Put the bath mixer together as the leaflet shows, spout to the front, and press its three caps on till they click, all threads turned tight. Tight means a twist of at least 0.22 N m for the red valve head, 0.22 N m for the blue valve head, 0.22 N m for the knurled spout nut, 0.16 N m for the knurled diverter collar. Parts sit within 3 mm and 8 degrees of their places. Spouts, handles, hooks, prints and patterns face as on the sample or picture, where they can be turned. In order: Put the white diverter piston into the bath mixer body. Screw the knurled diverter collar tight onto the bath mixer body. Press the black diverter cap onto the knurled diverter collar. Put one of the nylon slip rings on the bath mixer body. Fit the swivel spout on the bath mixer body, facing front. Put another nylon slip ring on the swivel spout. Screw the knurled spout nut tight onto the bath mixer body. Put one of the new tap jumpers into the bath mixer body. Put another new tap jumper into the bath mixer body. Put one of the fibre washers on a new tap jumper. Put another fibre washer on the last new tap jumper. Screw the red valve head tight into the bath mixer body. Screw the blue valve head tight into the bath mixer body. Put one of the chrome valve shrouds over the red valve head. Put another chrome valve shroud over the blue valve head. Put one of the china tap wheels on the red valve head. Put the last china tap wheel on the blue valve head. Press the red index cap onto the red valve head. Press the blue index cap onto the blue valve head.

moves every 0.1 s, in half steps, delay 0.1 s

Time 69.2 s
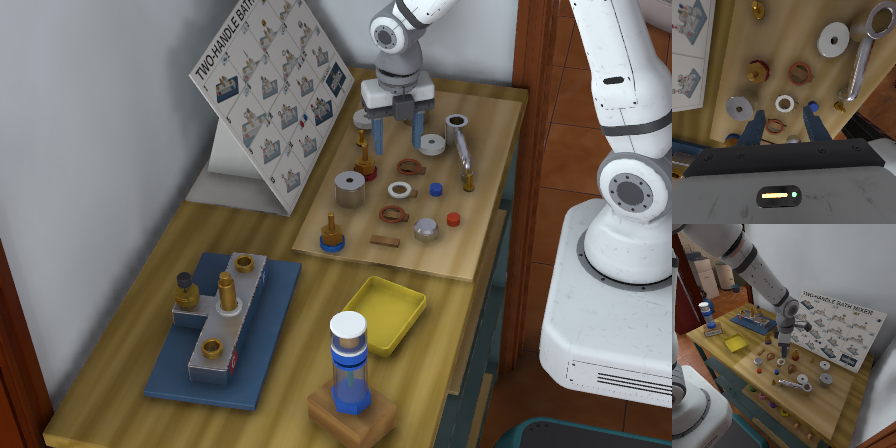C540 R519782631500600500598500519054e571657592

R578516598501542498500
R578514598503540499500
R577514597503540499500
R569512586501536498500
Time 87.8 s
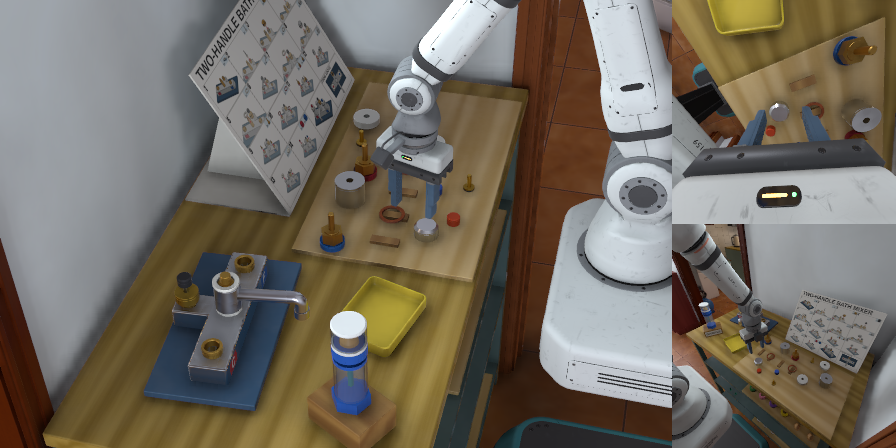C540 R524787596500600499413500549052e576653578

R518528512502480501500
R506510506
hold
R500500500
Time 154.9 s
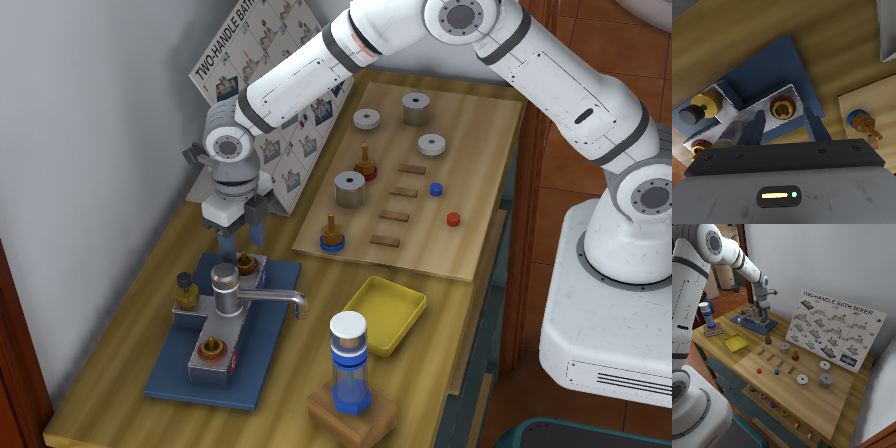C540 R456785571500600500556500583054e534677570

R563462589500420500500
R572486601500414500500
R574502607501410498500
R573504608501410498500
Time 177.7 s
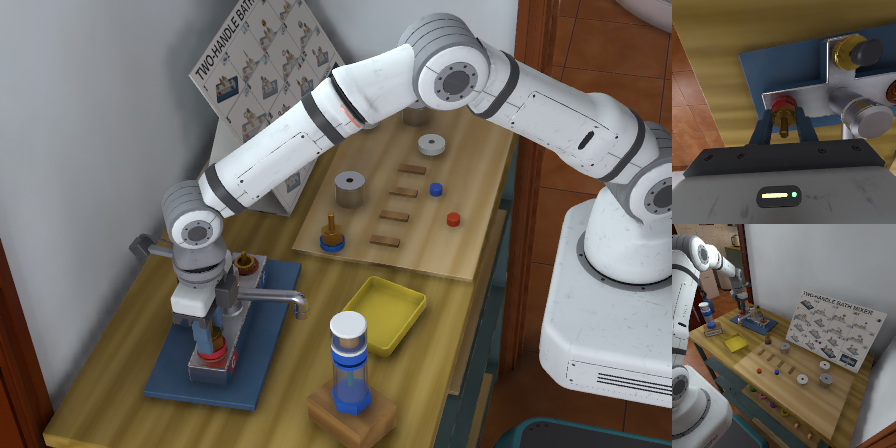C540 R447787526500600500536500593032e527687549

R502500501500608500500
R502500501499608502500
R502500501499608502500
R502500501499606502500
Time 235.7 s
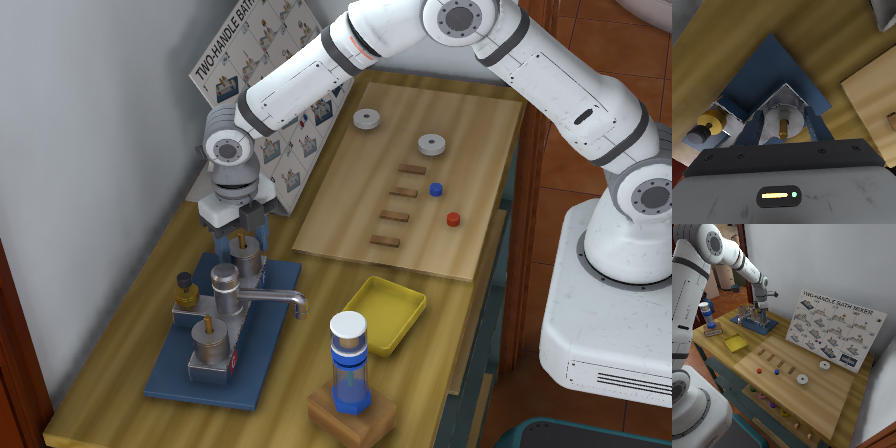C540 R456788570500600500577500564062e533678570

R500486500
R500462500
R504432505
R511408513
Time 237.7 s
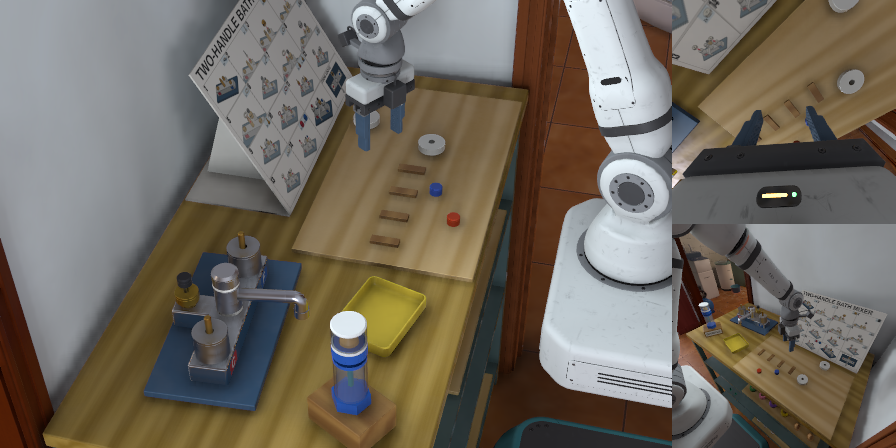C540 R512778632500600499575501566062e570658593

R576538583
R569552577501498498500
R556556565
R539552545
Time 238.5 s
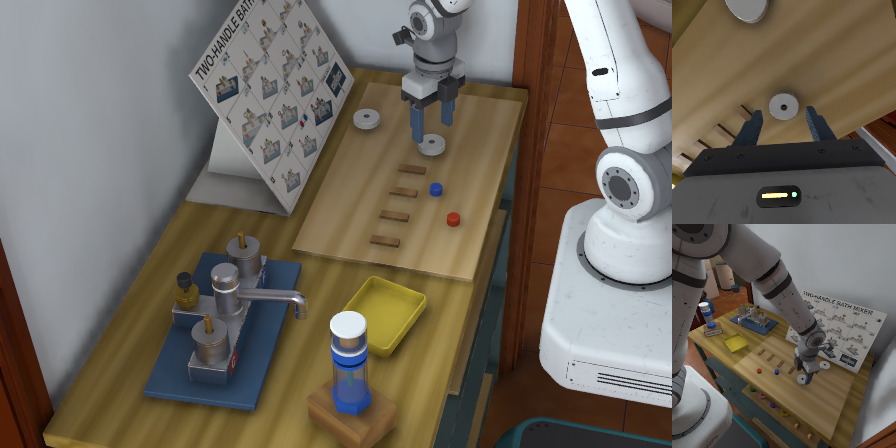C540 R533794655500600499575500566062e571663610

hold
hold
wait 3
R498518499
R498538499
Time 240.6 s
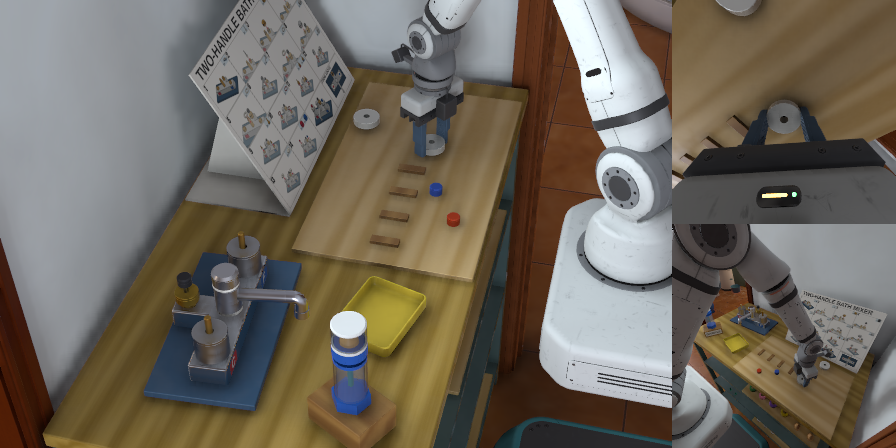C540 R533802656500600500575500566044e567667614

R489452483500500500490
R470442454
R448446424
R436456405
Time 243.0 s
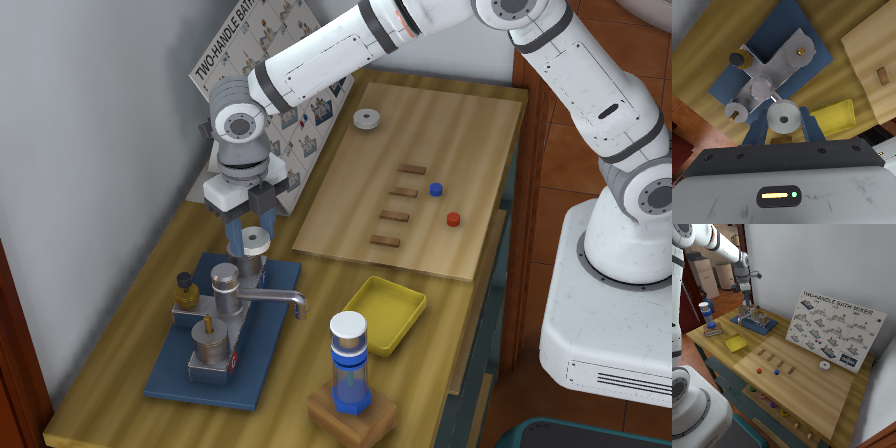C540 R461763547501600500575499566044e545668560

R440528410
R455542432
R471540457
R487526482
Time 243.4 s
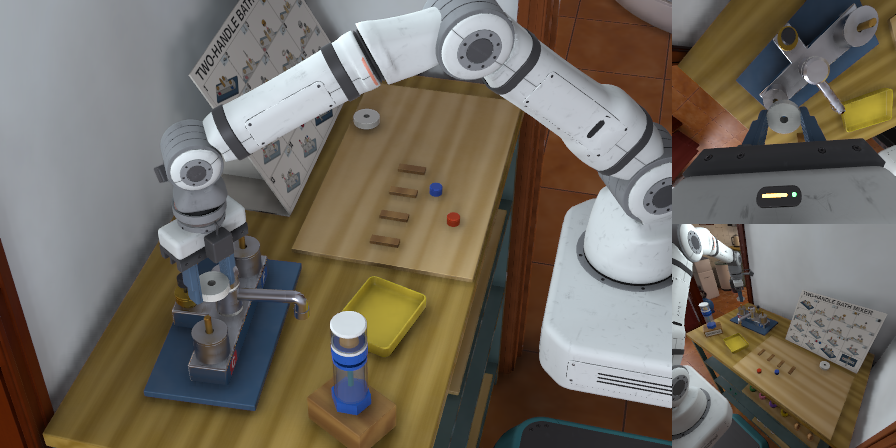C540 R448767528501600501575499566044e534680551

R496508495
R500500500
hold
R500502500
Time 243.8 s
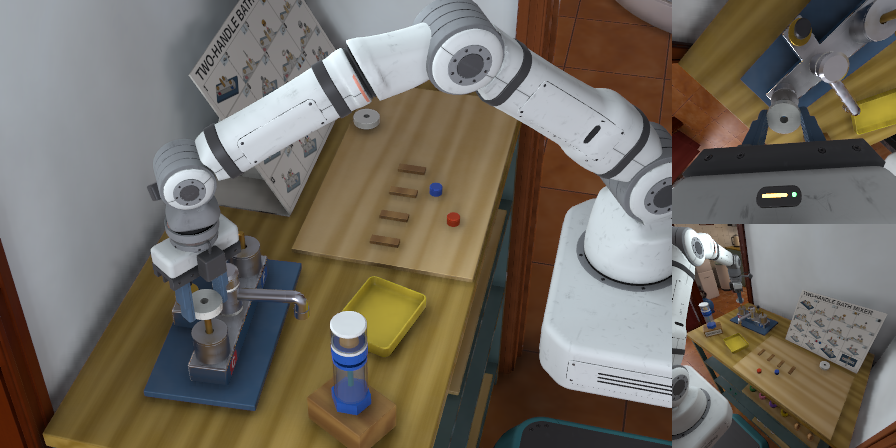C540 R447771526500600500575500566044e532682550

R502514501
R501528503
R501538503
R502538501
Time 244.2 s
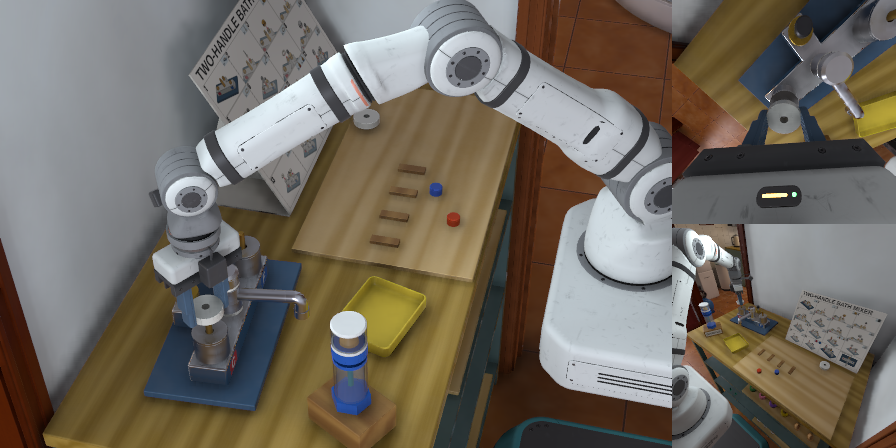C540 R447775526500600500575500566044e531683550

R503534499
R501542498
R500542500
R502538501
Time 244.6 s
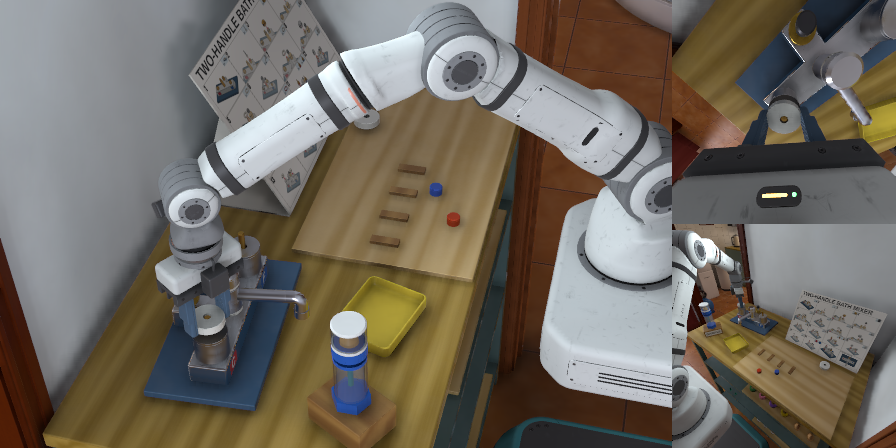C540 R447779526500600500575500566044e530684549

R503528499
hold
R501516498
hold
hold
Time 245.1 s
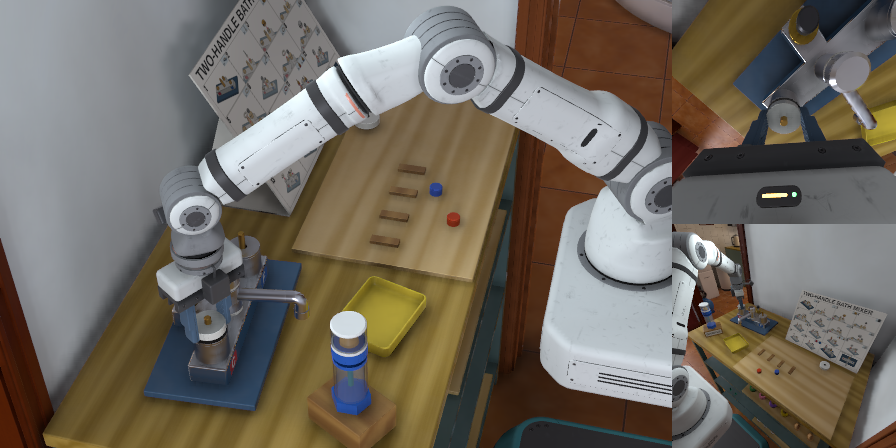C540 R447782526500600500575500566044e529685549

R501510498
R501504498500500500515
R501502498
hold
hold
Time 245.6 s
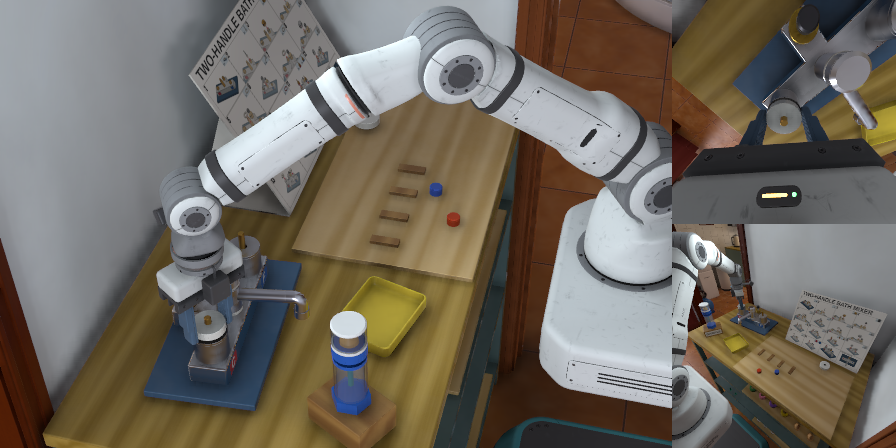C540 R447782526500600500575500566053e529685549

hold
hold
R500494500
R500472500
R502446505
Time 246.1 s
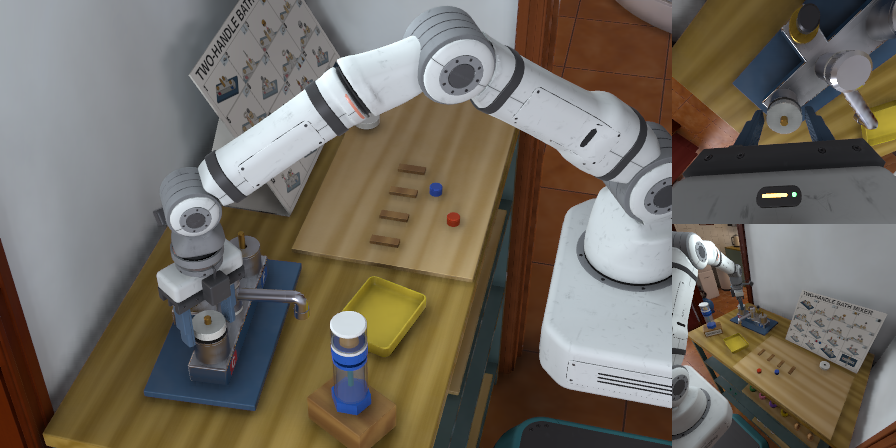C540 R447782526500600500575500566059e529685549

R508420523500500500503
R518412546
R531436576
R540474602
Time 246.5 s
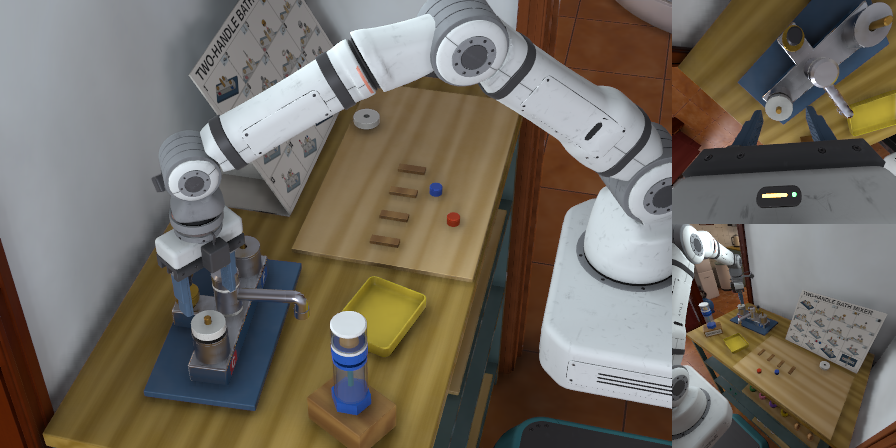C540 R448768531499600500575500566062e534679552

R544502615
R545512618
R546514616501500498500
R544516615
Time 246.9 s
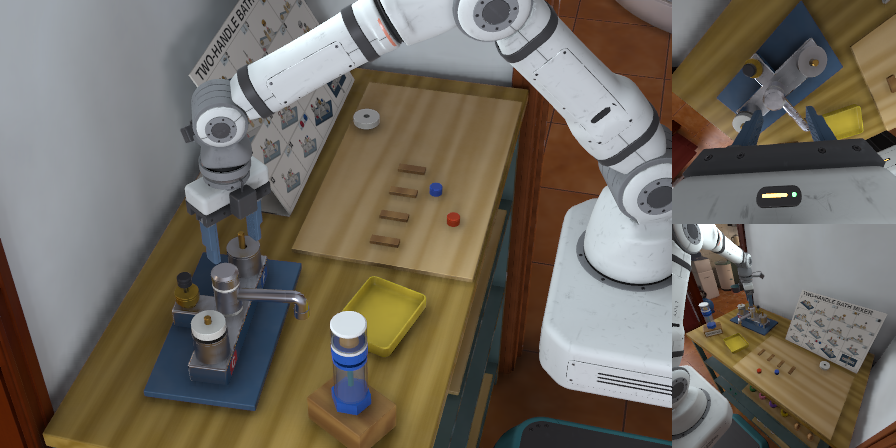C540 R457765553499600500575501566062e542670563

R544516615
R546516616
R546514616
R544514615
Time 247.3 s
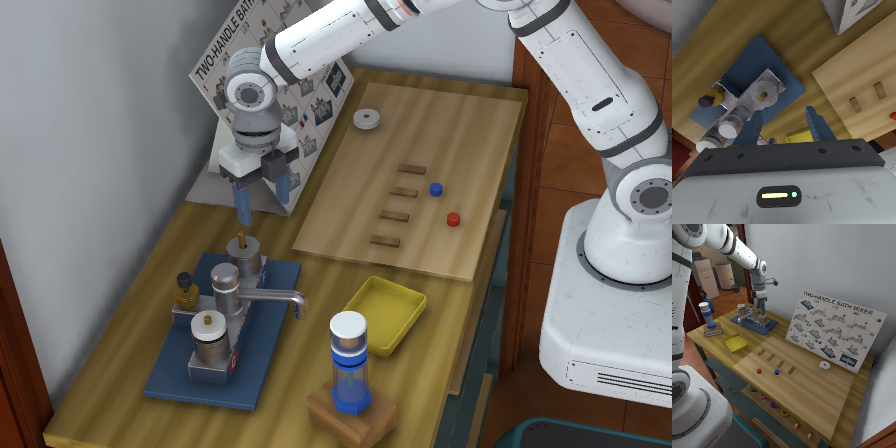C540 R466769577500600500575500566062e548666573

R544516615
R546516616
R546516616
R544514615
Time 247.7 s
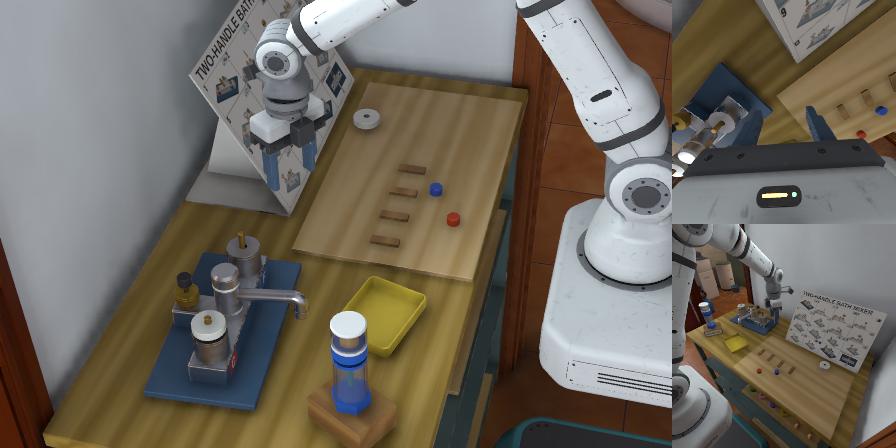C540 R475772601500600499575501566062e552664582

R544516615501498498500
R545516618
R545516618
R544514615
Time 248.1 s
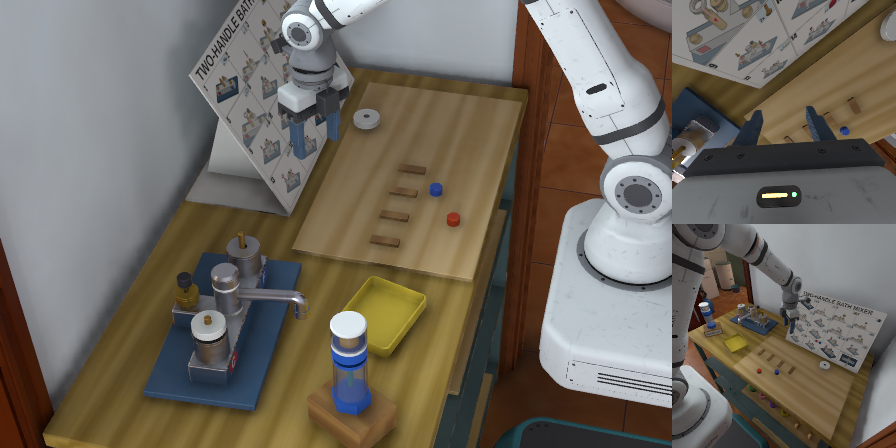C540 R484775625500600499574500567062e554665592

R544516615
R544518615
R544522615
R544530611
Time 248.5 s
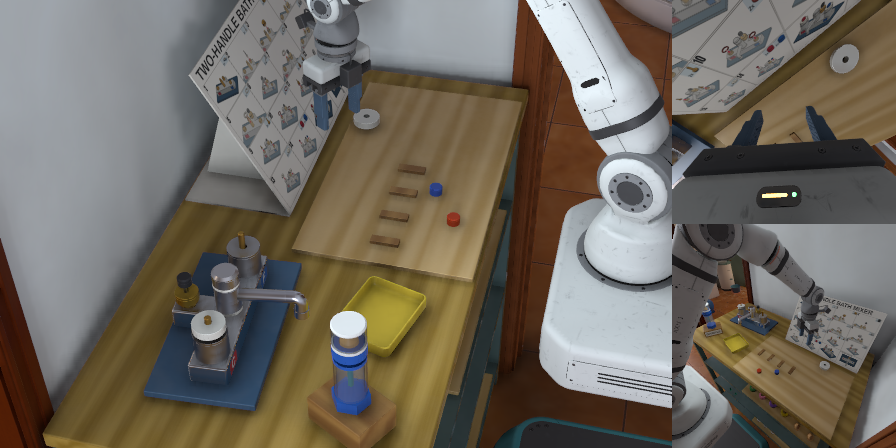C540 R493779649500600499574500567062e556668604

R541544605
R537556595
R527556572
R516548545
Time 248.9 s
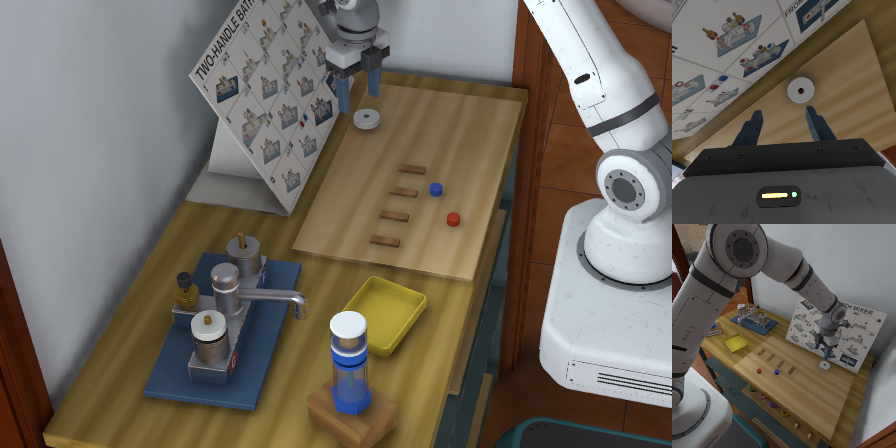C540 R502787670500600499574500567062e556675617

R507526520
R504510505
hold
hold
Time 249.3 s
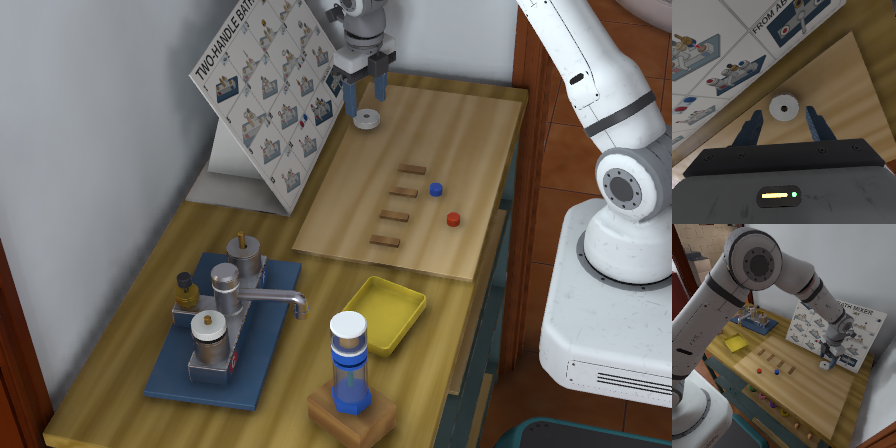C540 R504794677500600499574500567062e555679622

R500518500
R500536500
R500544500
R500536500
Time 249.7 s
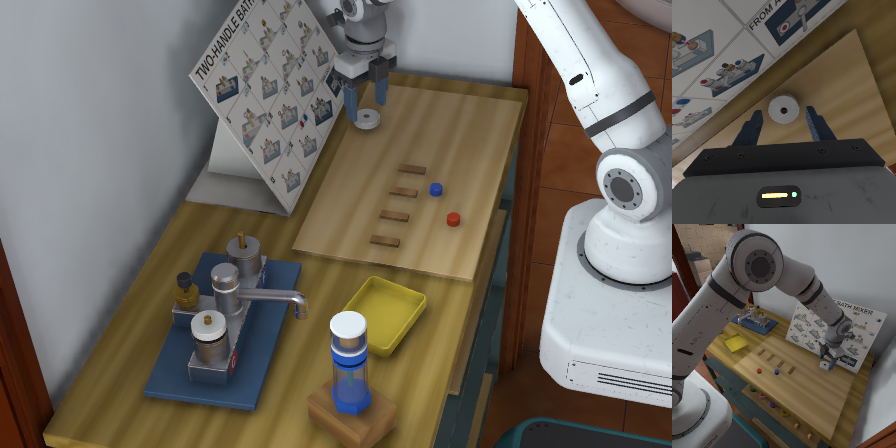C540 R504797676500600500574500567062e554681623

R501522498
hold
hold
hold
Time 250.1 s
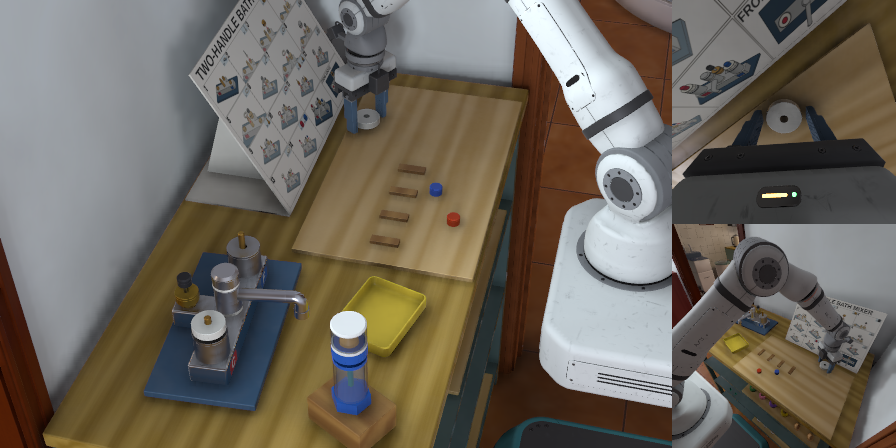C540 R504802676500600500574500567062e552683625

R500498500500500500474
hold
hold
hold
hold
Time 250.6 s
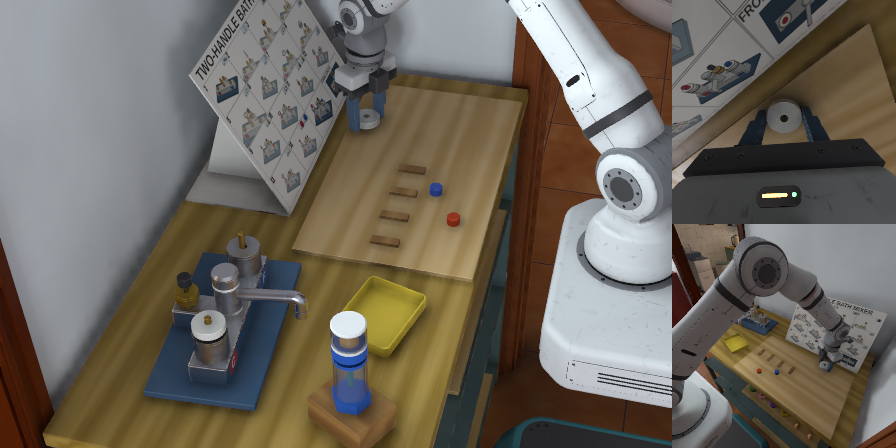C540 R504802676500600500574500567048e552683625

R500500500
R497486496
R496464491
R485446469
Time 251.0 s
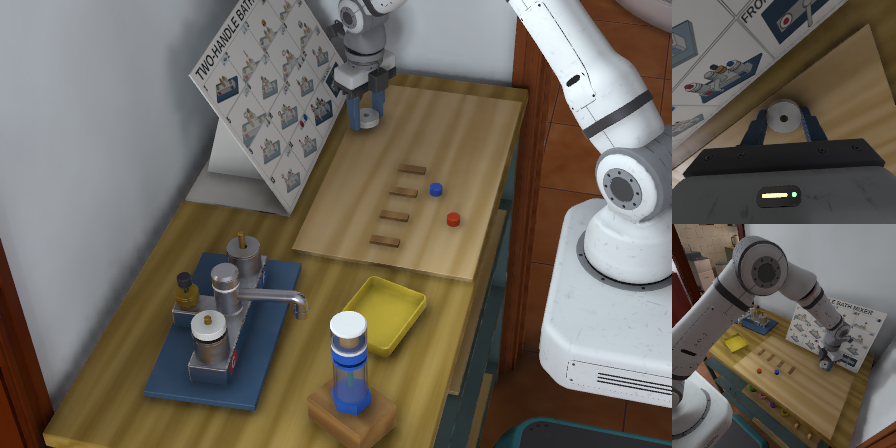C540 R504801676500600500574500567047e552683624

R472442434
R458448406
R451458393
R451466391
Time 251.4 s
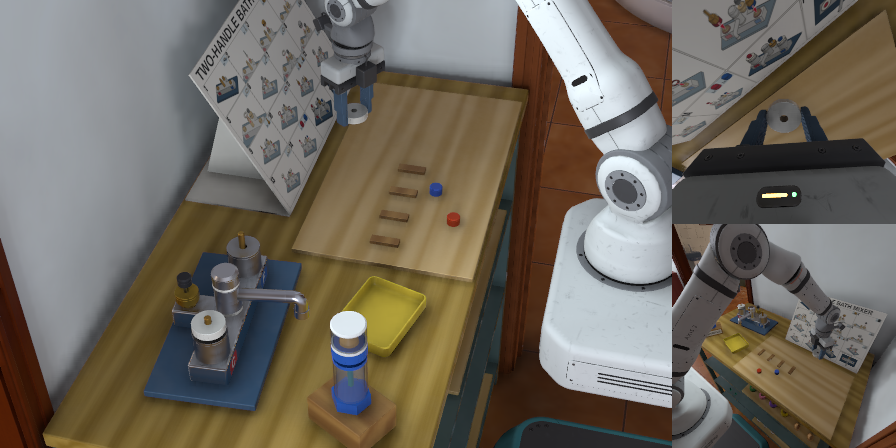C540 R497790662500600500574500567047e553675615

R451468391
R451468391
R451468391
R451470391
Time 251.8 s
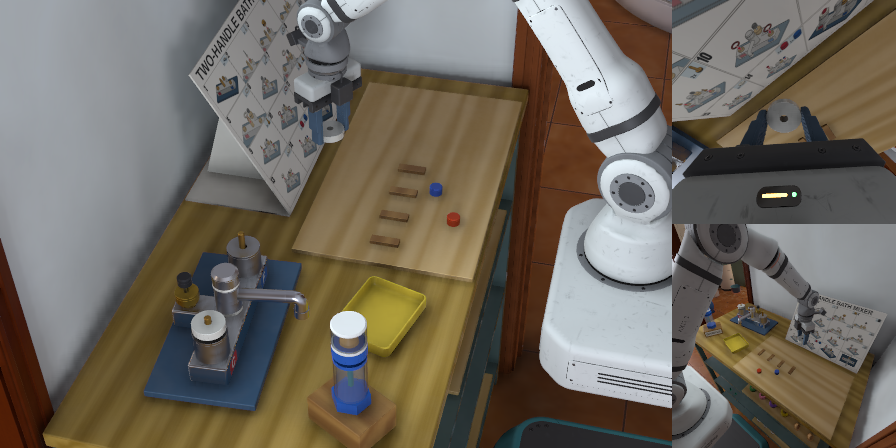C540 R487783639501600500574499567047e552670602

R451470391
R451468391499500502500
R451468391
R451470391
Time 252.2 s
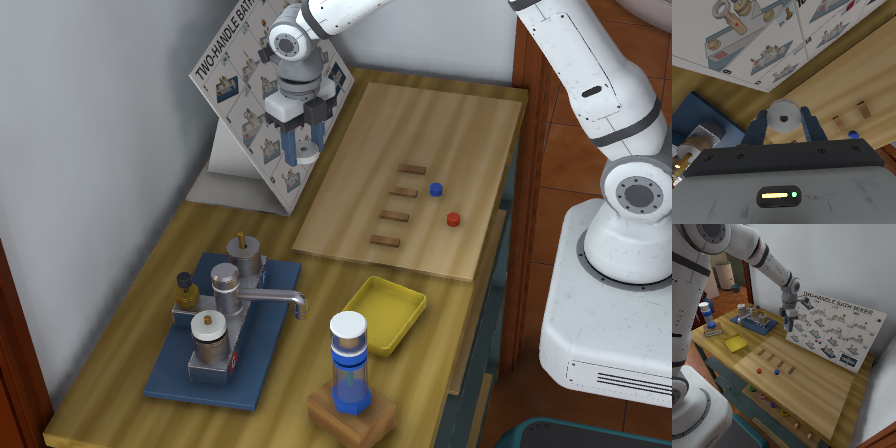C540 R477777617500600500574500567047e550667591

R451470391
R451470391
R451470391
R450476392
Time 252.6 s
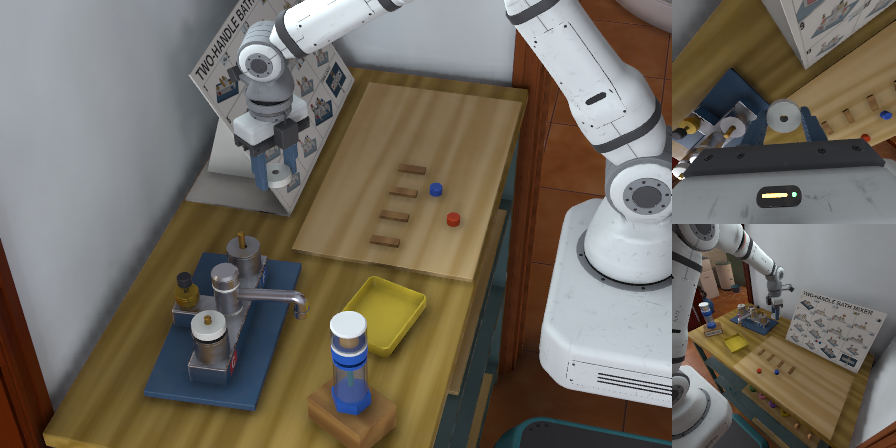C540 R467771594500600500574500567047e548667581

R450486392
R458502406
R470516431
R483518461
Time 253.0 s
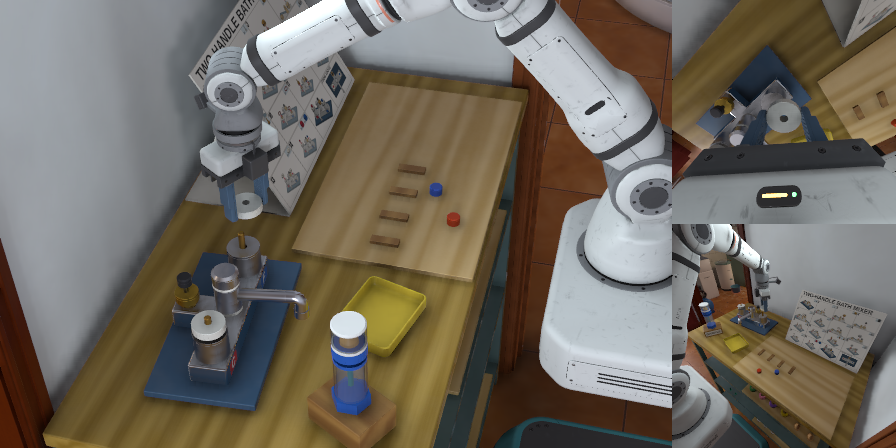C540 R457769573500600500574499567047e542670572

R493510484
R497502496
hold
hold
R500514500
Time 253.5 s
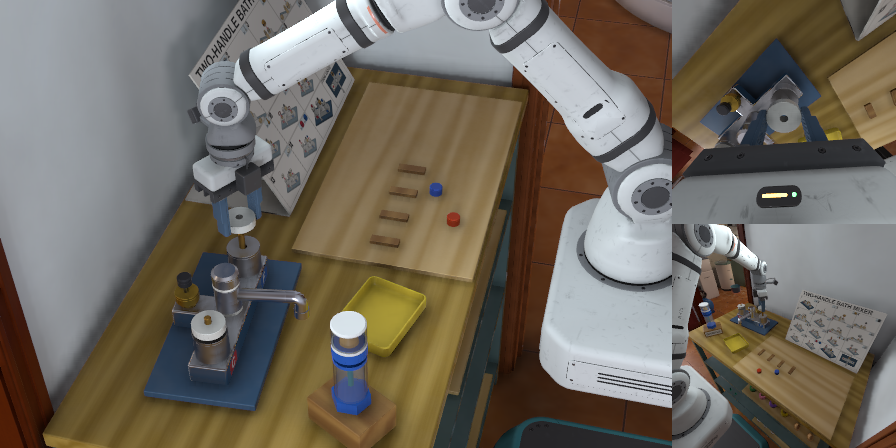C540 R456771570500600500574500567047e540672570

R500530500
R499540502
R499540502
R502536501
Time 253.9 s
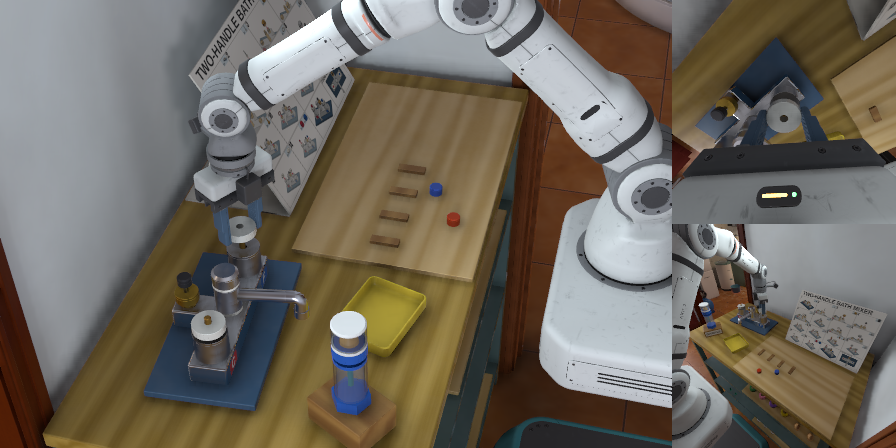C540 R456776570500600500574500567047e538673570

R500542500
R500538500
R500534500
R500526500
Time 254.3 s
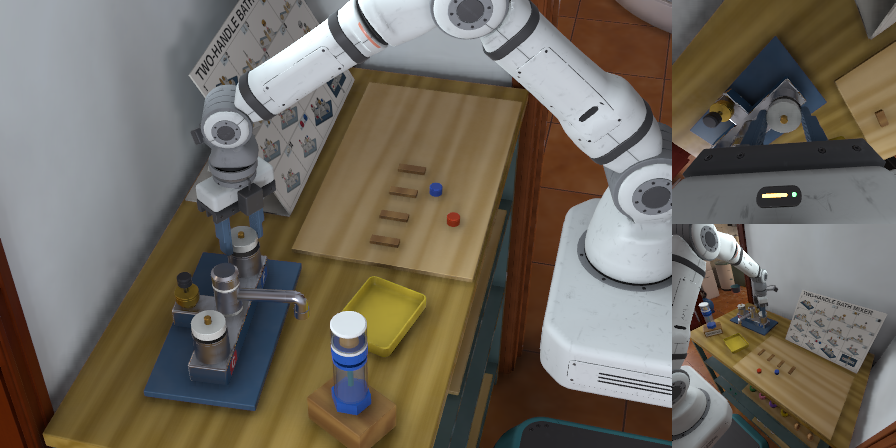C540 R456781570500600500574500567047e536675570

hold
hold
R500510500
R500504500500500500512
hold
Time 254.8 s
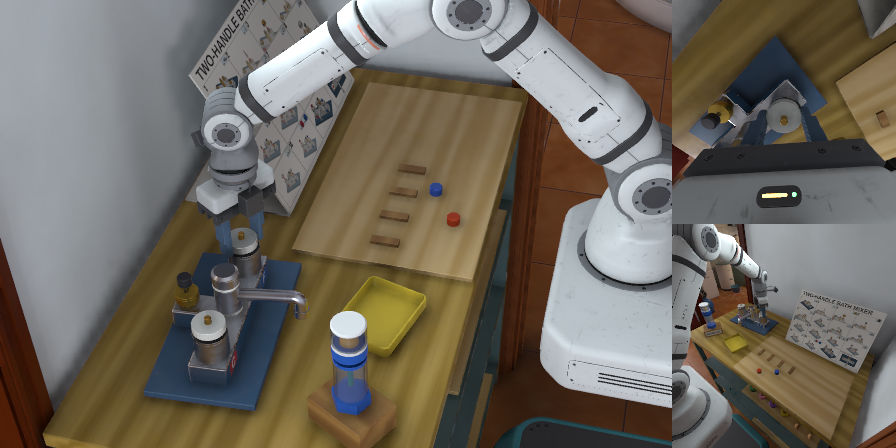C540 R456782570500600500574500567047e536676570

hold
hold
R502494501
R502474501
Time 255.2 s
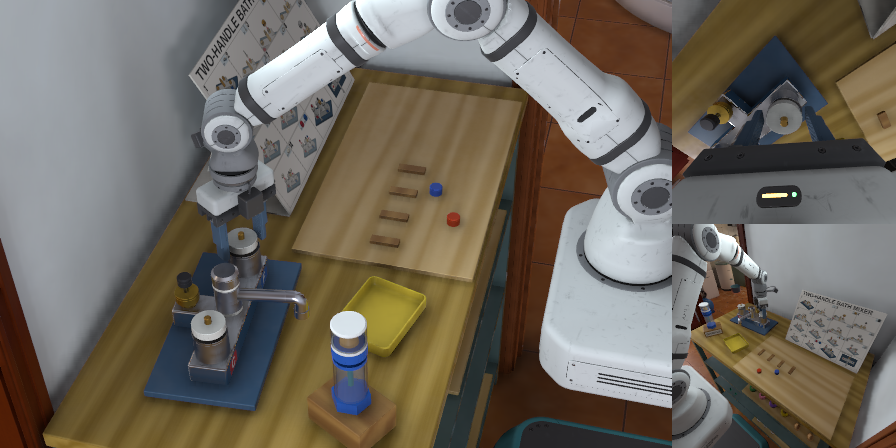C540 R456782570500600500574500567059e536676570

R505450503500500500476
R528438511
R558442523
R587464537
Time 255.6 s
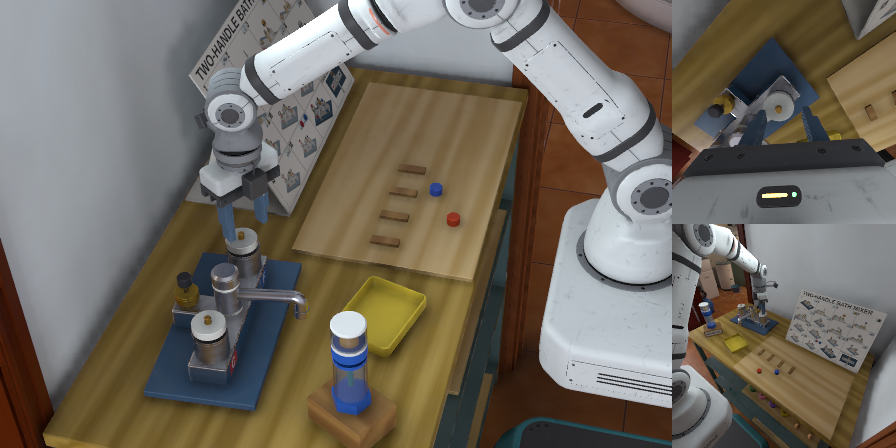C540 R459773572500600500574500567046e540671570

R602488543
R607506545
R609510546
R610510545
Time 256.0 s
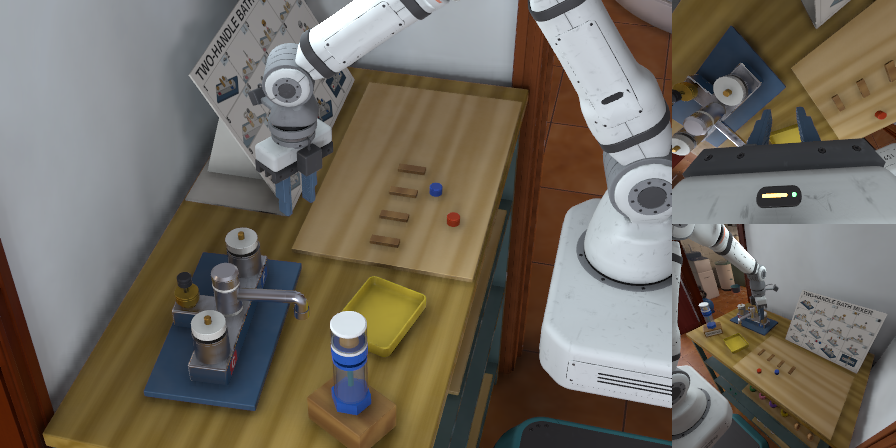C540 R480771580499600500574501567035e556661573

R608510544
R608512544
R607512545
R607516545
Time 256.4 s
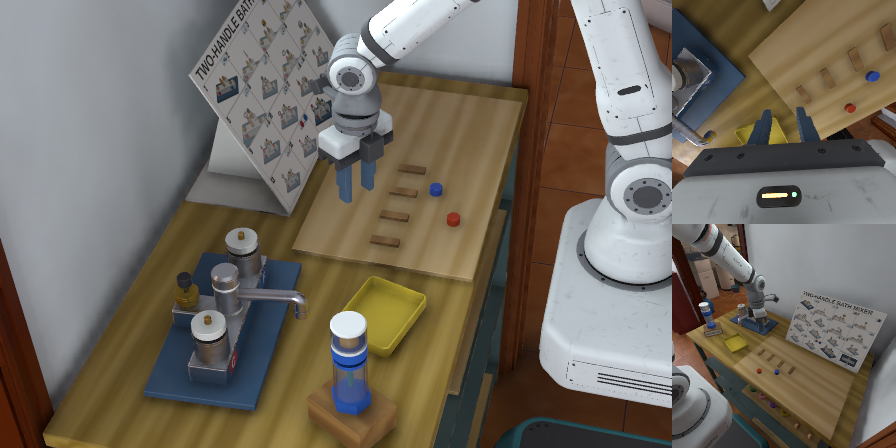C540 R502773590499600500574501567035e571655576

R606522544
R602536543501498498500
R596550541
R587564537
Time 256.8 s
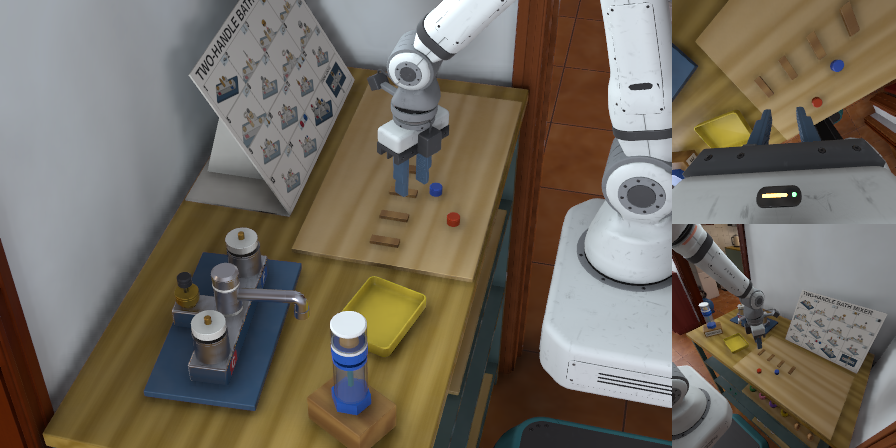C540 R524779599499600500574501567035e583651577

R574570532
R554564523
R535550515
R517526507
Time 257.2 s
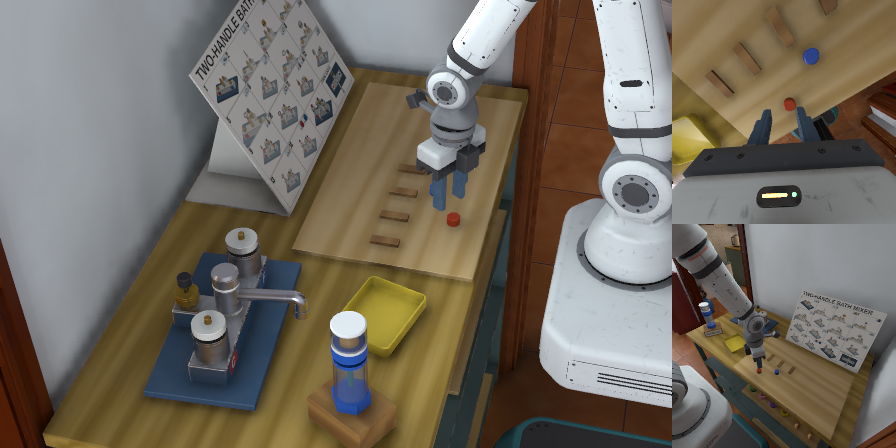C540 R537792604499600500574501567035e580653582

R505508503
hold
R500500500
R500502500
R500518500
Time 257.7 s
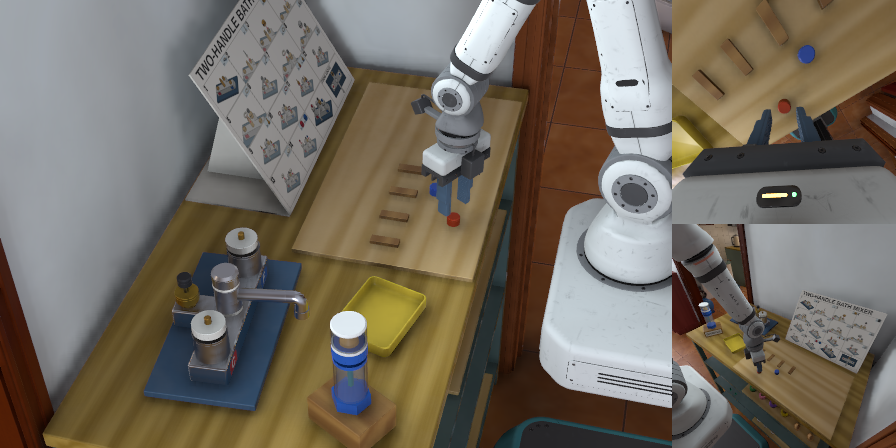C540 R539794605500600500574500567035e578653584

R500534500
R500540500
R500534500
R500520500
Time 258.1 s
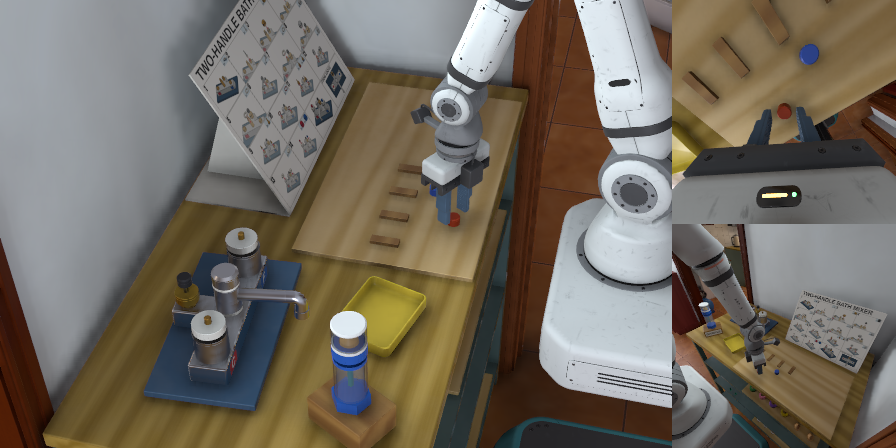C540 R539800605500600500574500567035e572656587

R500506500
hold
hold
R500500500500500500475
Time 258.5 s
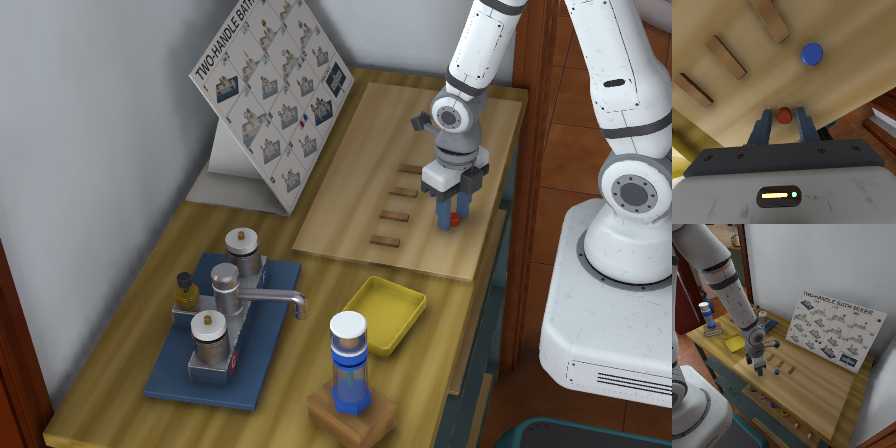C540 R539802605500600500574500567035e569657588

hold
hold
hold
hold
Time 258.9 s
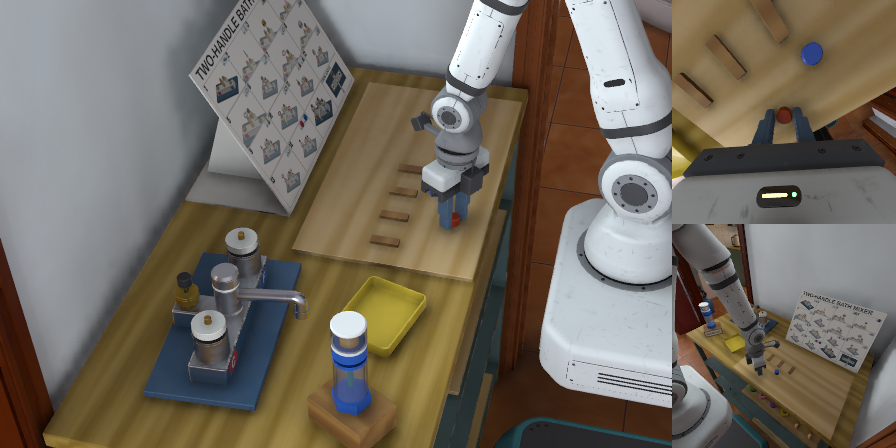C540 R539802605500600500574500567022e569657588

hold
R500496500
R494474494
R483450486
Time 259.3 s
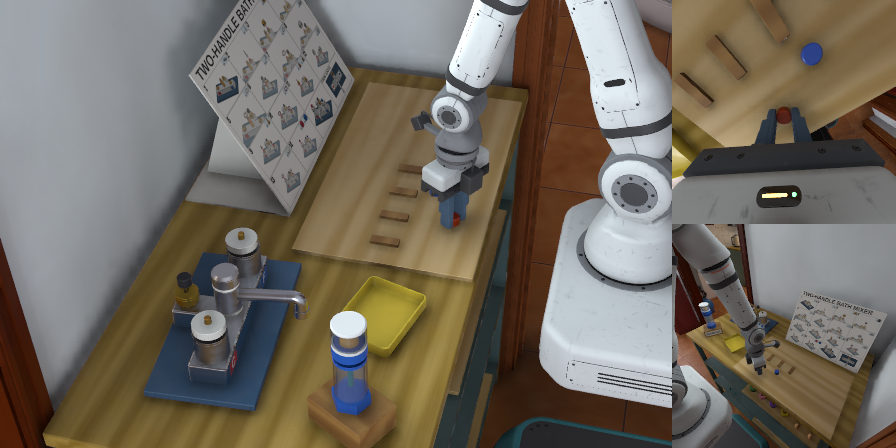C540 R539802605500600500574500567021e569657588

R457440462
R430446441
R411456426
R407464419
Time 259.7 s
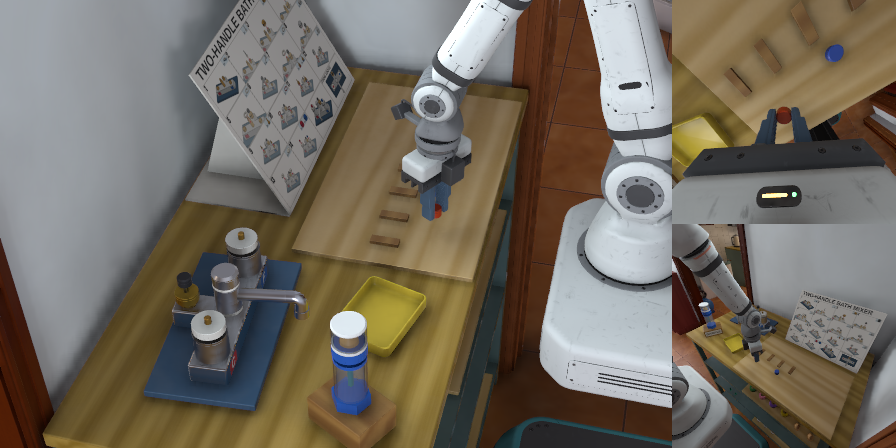C540 R528790596500600501574499567021e576653580

R406468418
R404470417
R404470417
R404470417
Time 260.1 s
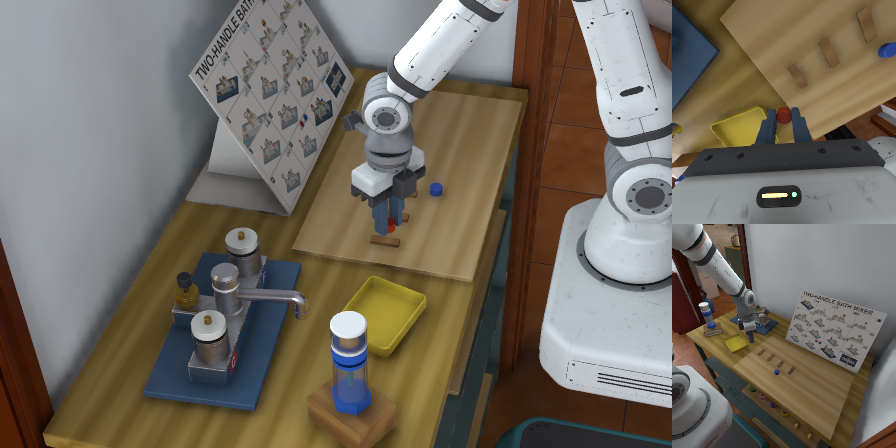C540 R509784580500600501574499568021e571654574

R404470417
R403472419
R405472420
R406470418
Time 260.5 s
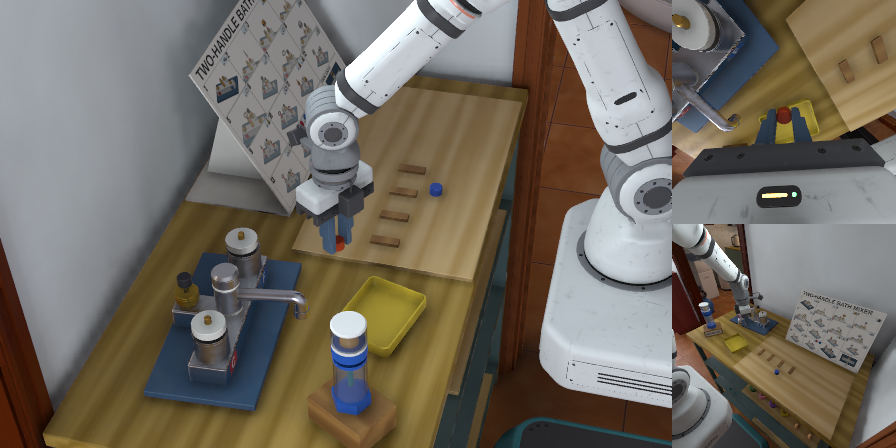C540 R490777563500600501574499568021e562658568

R406470418
R406470418
R405470420
R405472420
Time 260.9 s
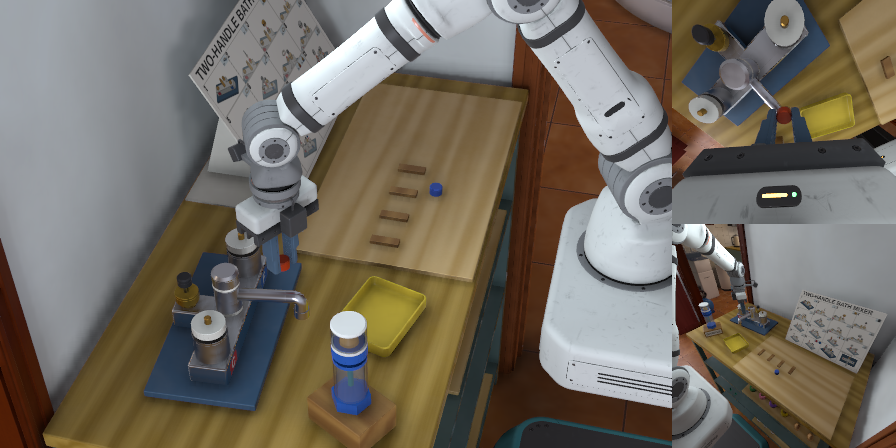C540 R470771546500600501574499568021e551664561

R407482419
R410494423
R429508438
R451520460
